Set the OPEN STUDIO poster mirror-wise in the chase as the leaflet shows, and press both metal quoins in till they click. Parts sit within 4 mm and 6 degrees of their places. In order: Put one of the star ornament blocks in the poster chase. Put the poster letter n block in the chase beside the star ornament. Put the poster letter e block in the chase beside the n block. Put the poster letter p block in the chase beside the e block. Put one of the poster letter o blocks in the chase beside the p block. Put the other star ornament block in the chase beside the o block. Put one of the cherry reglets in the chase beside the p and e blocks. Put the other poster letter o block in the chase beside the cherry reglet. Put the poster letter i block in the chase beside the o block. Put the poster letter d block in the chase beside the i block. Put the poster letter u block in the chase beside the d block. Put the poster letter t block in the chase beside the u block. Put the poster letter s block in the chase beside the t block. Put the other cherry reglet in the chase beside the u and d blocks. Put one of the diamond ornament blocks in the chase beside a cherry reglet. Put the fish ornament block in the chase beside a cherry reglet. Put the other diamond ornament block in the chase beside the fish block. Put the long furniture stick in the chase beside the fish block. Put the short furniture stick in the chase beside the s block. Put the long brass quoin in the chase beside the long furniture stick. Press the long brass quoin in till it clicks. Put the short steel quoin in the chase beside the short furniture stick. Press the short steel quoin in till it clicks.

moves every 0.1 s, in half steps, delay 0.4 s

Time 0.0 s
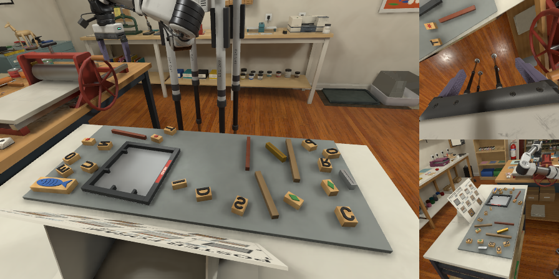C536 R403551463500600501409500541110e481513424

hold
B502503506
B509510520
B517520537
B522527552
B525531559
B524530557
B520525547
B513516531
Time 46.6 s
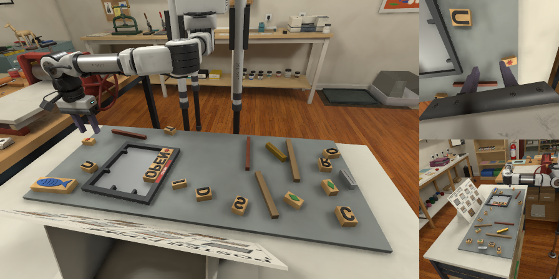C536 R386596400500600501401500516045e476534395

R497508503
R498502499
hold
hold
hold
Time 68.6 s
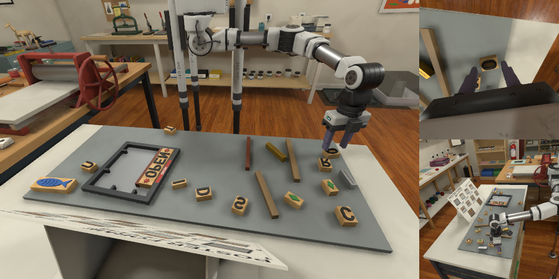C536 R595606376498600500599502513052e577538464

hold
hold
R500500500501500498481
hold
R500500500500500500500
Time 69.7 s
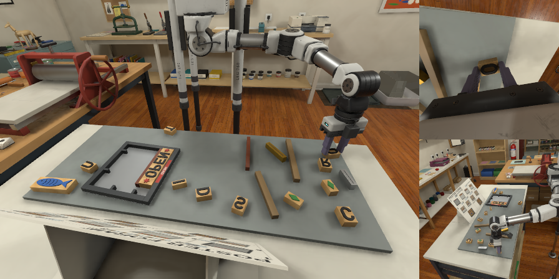C536 R594611376499600500599501513041e577541463

R500472500
R496454500
R487438501
R456436502500504500500
R417444504500506500500
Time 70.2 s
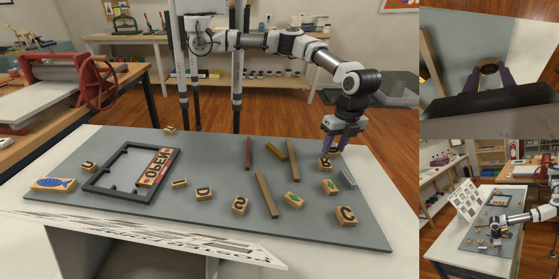C536 R595608376499600500599501513041e577540464

R386462507500508500500
R370480508502510501500
R366496508501510503500
R366502508501510503500e498500489
R366502508499510502500e496500481
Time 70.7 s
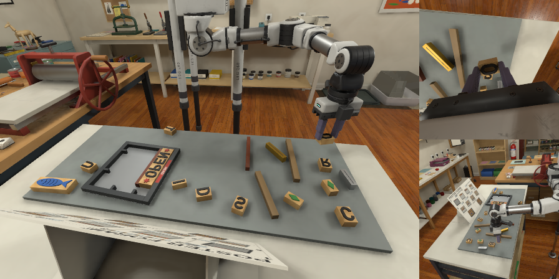C536 R582594376500600499600500510041e577533466

R366502508500510500500e493498469
R366500508502510501500e490498460
R366500508501510503500
R366500508499510502500
R366502508500510500500
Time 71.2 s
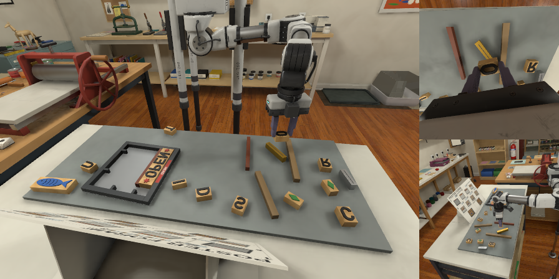C536 R547593379499600500600501500041e577530465

R366502508500510500500
R366502508501508503500
R368500509501508503500
R368500509500510500500
R366500508500510500500e435502408
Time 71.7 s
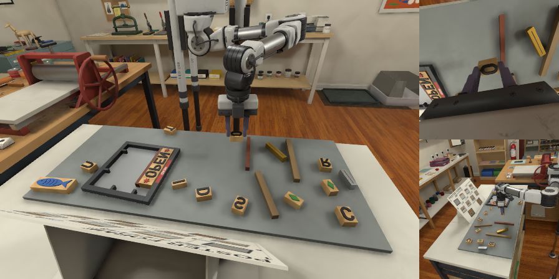C536 R508593382500600500600500490041e570528447

R366500508499510502500
R366502508499510502500
R368506509499510502500
R379518509500508500500
R401532507500508500500
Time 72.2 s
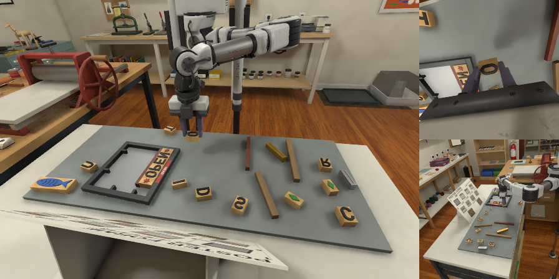C536 R477593384500600501599501483041e558527428

R429536505499506502500
R458534503
R478526502499502502500
R492514499
R498504499
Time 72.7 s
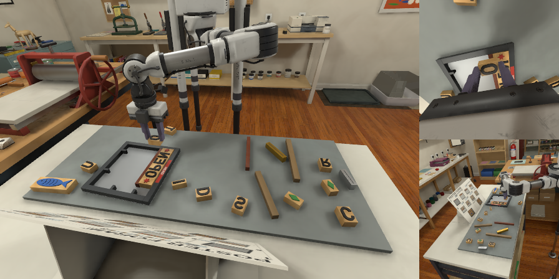C536 R445599386500600501597501475041e533530406

hold
R500500500
hold
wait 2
R502510501
R504522501
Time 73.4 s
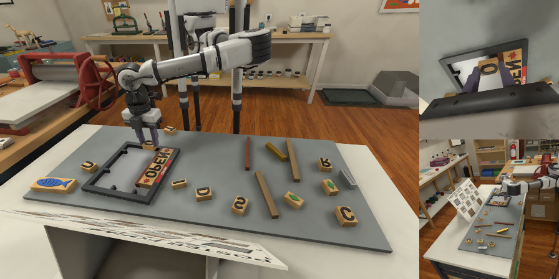C536 R442602387499600501597501474041e530532405

R502530501
R502528501
R502520501
R504512501
hold
R501502503
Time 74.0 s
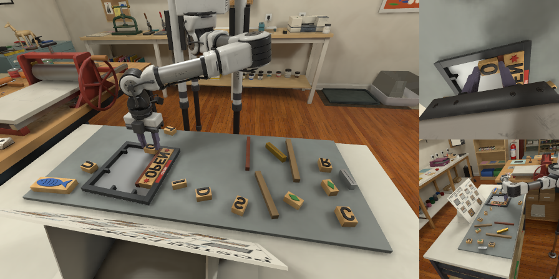C536 R442607387499600501597501474041e530534405

hold
hold
hold
R500500500501500498510
R500500500501500498504
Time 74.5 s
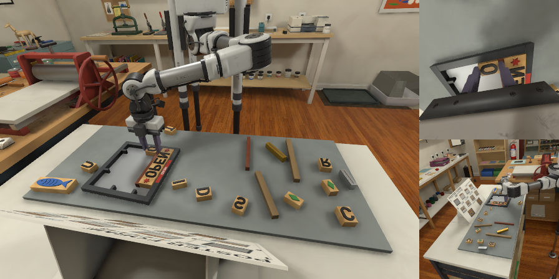C536 R443609387499600501597501474041e531535405

hold
hold
R503492499
R502478501
R504462495500498500500e505486504
R509448487500494500500e512482507
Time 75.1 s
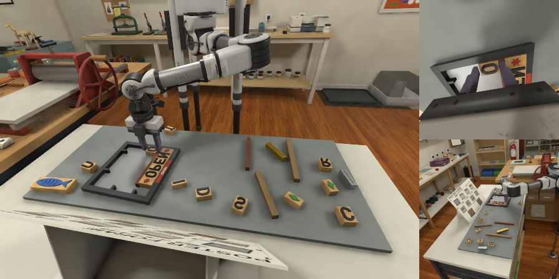C536 R443609387500600501597501474045e530535404

R524444464500486500500
R544450436500476500500
R560468416500468500500
R566482406500466500500
R569496404500464500500
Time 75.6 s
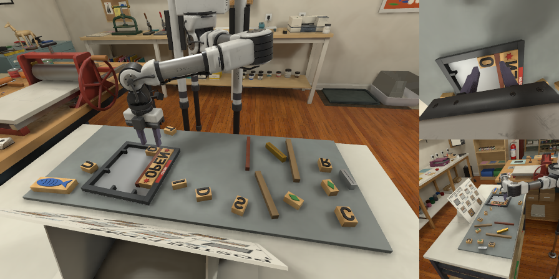C536 R445600385499600501597501477045e532532405

R569508404498464499500
R563522415498468499500
R551534429498474499500
R535538449498482499500
R520534469500490500500
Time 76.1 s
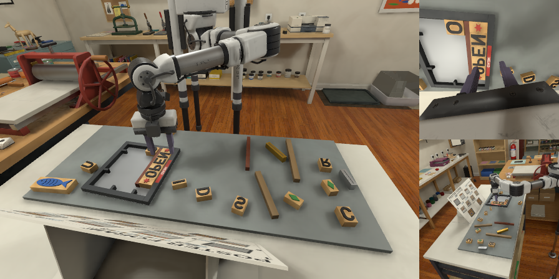C536 R461595362499600501600501507045e537529409

R510524485500494500500
R505514493
hold
hold
hold
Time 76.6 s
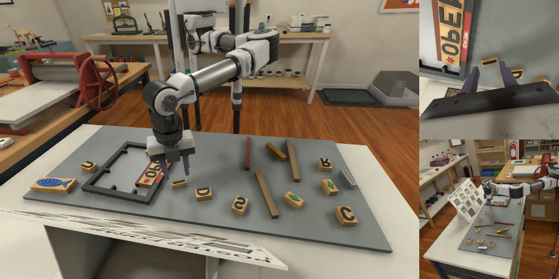C536 R471603348499600501597501524045e537533408

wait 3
R500510500500500500506
R500518500
R500526500
R500526500
R500522500
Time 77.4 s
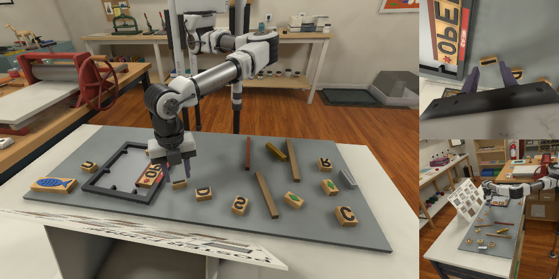C536 R471604347499600501597501525045e537534408

R500514500
hold
R500502500
hold
hold
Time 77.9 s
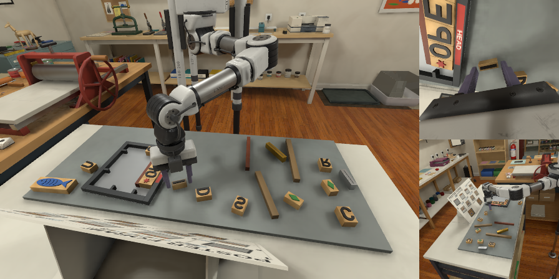C536 R471610347499600501597501525051e537537408

R500500500500500500482
hold
hold
hold
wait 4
R500498500
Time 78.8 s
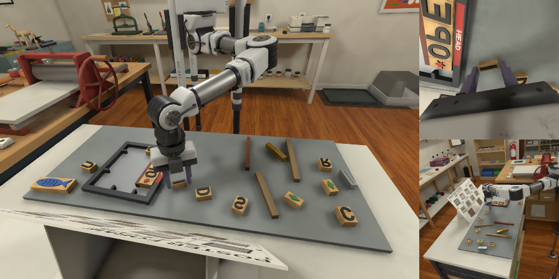C536 R471610347499600501597501525042e537537408

R500496500
R500488500
R500476500
R497460501
R493446506500502500500
R478442524500512500500
R453446549500522500500
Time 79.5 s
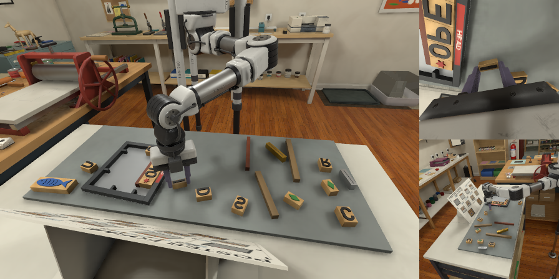C536 R471609347499600501597501525041e537536408

R435460569500530500500e491484496
R425478578500536500500
R422496579502538501500
R422508581502538501500
R429520573502534501500
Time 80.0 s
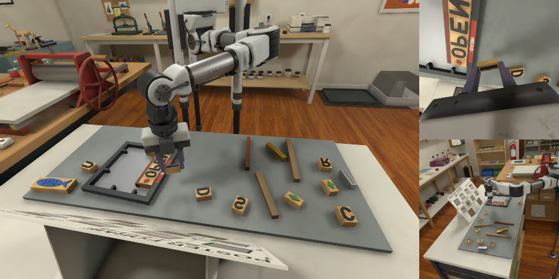C536 R464595354499600500599501515041e536529408

R442532561500528500500
R460534543500520500500
R475532527500512500500
R486522514
R493512506
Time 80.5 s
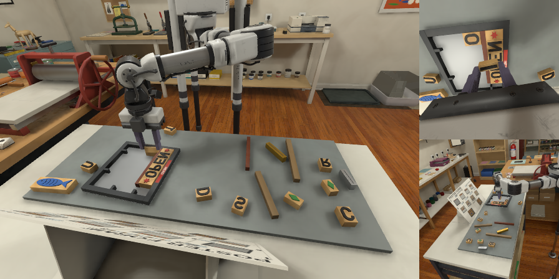C536 R447595373499600501599501484041e531529405

hold
hold
hold
hold
R500500500500502500500
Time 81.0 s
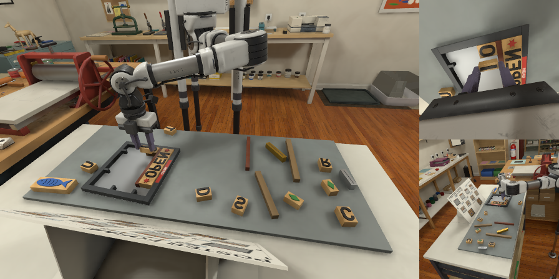C536 R440602380499600500597501474041e527532403

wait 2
R502512501
R504522501
R504528500
R503526499
R502520501
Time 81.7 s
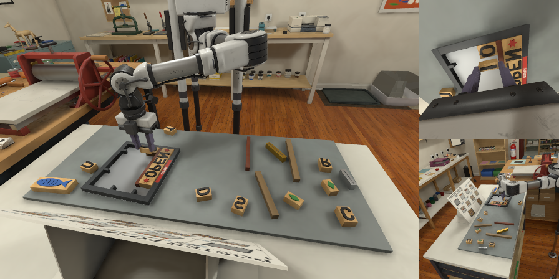C536 R440602380499600500596501474041e527533403

R501514503
R503506503
hold
hold
hold
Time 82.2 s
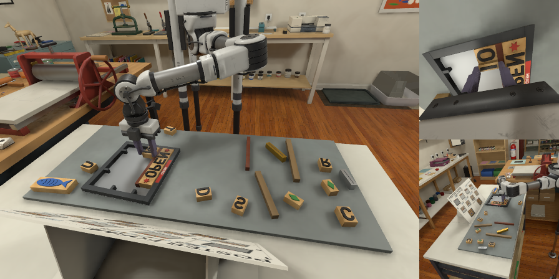C536 R441608380499600501596501474041e527535403

R500500500500502500510
R500500500500502500504
hold
hold
R502500501
hold
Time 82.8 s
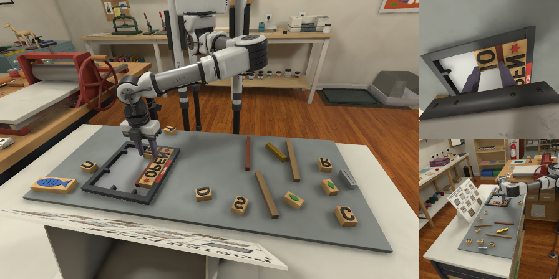C536 R441609381499600501596501473041e528536403

hold
hold
R500492500
R500478500
R504460495500498500500
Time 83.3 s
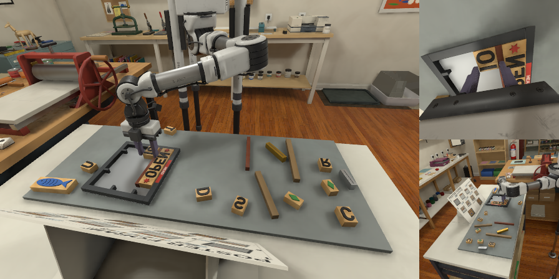C536 R441609381499600501596501473045e528536403

R512446490500496500500
R533442470500490500500
R561450446500484500500
R581466428502480501500
R590484421502478501500e540502524
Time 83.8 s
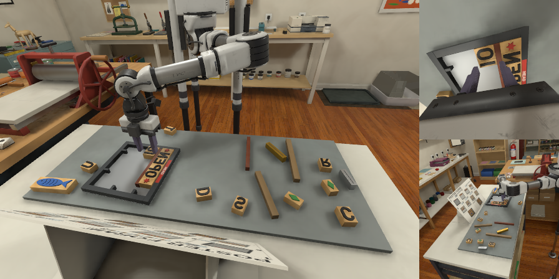C536 R442603380499600500596501474045e528533404

R594494418500476500500e536506523
R593498420500476500500e526506516
R591504419501476498500e517508511
R591512419499476497500
R582522426498480499500
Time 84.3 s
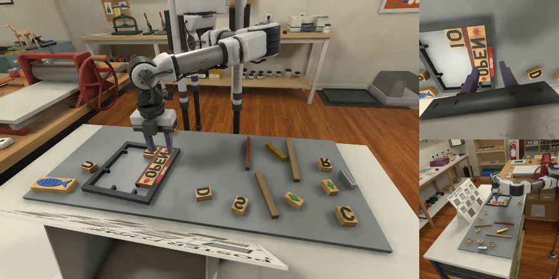C536 R463594362498600501600502492045e539529410

R567534442498484499500
R547538460498488499500
R529534475498492499500
R514524486
R506514496
